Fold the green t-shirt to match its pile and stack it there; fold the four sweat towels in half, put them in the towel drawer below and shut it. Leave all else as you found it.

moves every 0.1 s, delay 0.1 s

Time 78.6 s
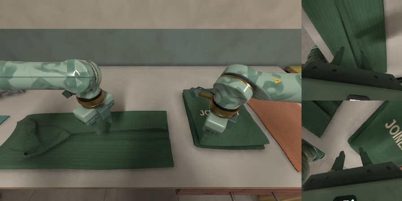C545 R548600307500600501557499582044e615537282 L460600315500600499557501582044e393531288 E500545

R478501487500517500500 L530501522501518499500
R479500488500518500500 L531501522501518500500
R479501489500518500500 L531501522501518500500
R479502490500518500500 L532501522501518499500
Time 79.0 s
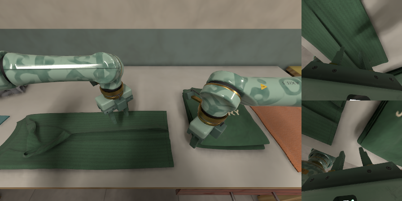C545 R538601301501600500577500564044e609540287 L474601325500600500577500564044e407534296 E500545

R480502490500518500500 L532503521501518499500
R480505490500517500500 L534506520501518500500
R480510491500517500500 L536509520501518500500
R480514492501518500500 L537513520501518500500
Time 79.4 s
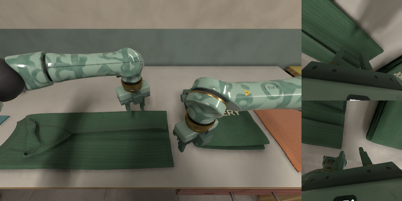C545 R530602297501600500590500544044e601544293 L486602333500600499590500544044e423539302 E500545

R481517492501518500500 L538516519501517500500
R481519493500518500500 L540519518501517500500
R482520494500517501500 L540520518502517499500
R486516495500513501500 L532517514502514499500
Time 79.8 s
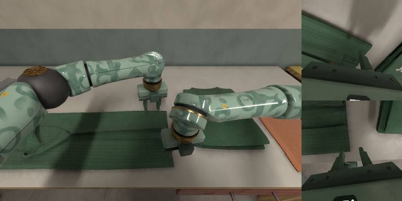C545 R521610294501600500599499515044e592551296 L505609342500600499599500516044e444547303 E500545

R490510496500509500500 L521511509502510500500
R495505498500505500500 L510505505
L503501502501501500500
hold
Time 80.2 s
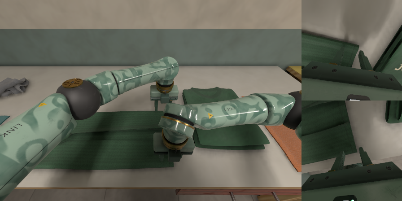C545 R516615292500600500600500500044e588557297 L515615346500600500600500500044e459551300 E500545

hold
R499501500 L500502499
R499504500 L500504499
R499506500 L501506498
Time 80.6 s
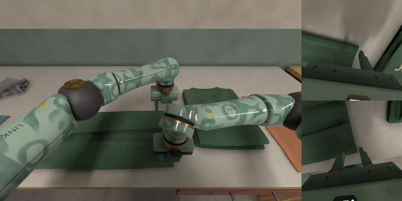C545 R516615292500600500600500500044e588557297 L516615346500600500600500500044e460552300 E500545

R500507500 L501507497
R500507501 L501508497
R499508501 L501508497
R498508501 L501508497
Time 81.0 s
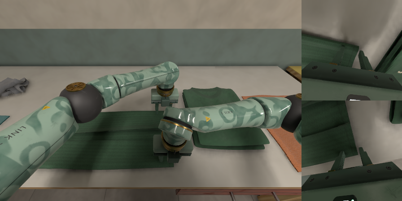C545 R516619293500600500600500500044e588559297 L516619345500600500600500500044e460553300 E500545

R499507500 L501507497e501501500
R500505500 L501506498e501500500
R500504500 L501504498
hold
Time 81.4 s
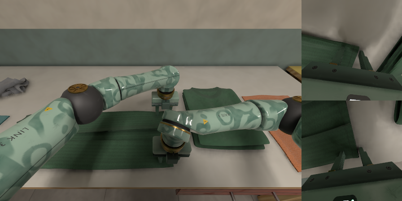C545 R515621293500600500600500500044e587561296 L517622344500600500600500500044e460554300 E500545

hold
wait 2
R500502500500500499497 L501502499500500499497
hold
R500502500500500499497 L500501499499500500497
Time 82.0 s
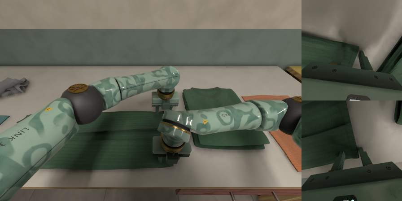C545 R515621293500600500600500500041e587561296 L517622344500600501600500500042e460554300 E500545

hold
R501502500500500500497 L501502500500500499497
hold
R501502500500500499497 L501501499500500499497
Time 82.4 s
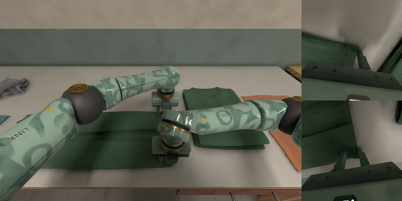C545 R515621293499600500600501500036e587561296 L517622344500600500600500500036e460554300 E500545

hold
R502502500500500499497 L501502500499500500497
hold
R501502499500501499497 L501501499500500499497
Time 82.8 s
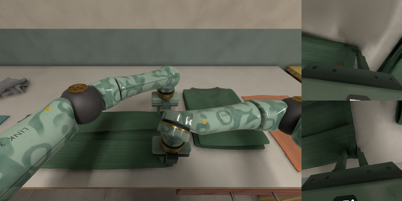C545 R515621293499600500600501500031e588561296 L517622344500600501600500500031e461554300 E500545

hold
R501502500500500499497 L501502499500500499497
hold
R501503499500500499497 L501501499499500500497
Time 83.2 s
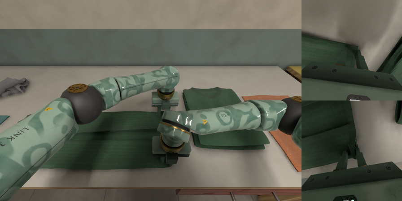C545 R515621293500600500600500500026e587561296 L517622344500600501600500500026e460554300 E500545

hold
R502502499500500500497 L501502500500500499497
hold
R501502500500500499497 L500501499500500500497
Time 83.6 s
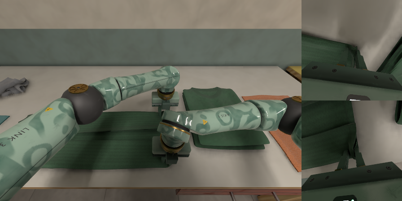C545 R515621293499600500600501500021e588561296 L517622344500600500600500500022e460554300 E500545

hold
R501502499499500499497 L501502500500500500497
hold
R501503500500500499497 L501501499500500499497
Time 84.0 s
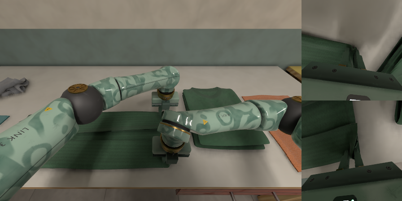C545 R515621293500600500600500500016e587561296 L517622344500600500600500500016e460554300 E500545

hold
R501502499500500500497 L501502500499500499497
hold
R502503500500500499497 L501501499500500500497
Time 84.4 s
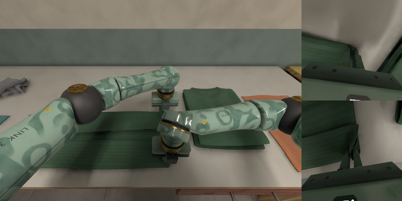C545 R515621293500600500600500500011e587561297 L517622344500600501600500500012e460554300 E500545

hold
hold
L500502500500500500497
hold
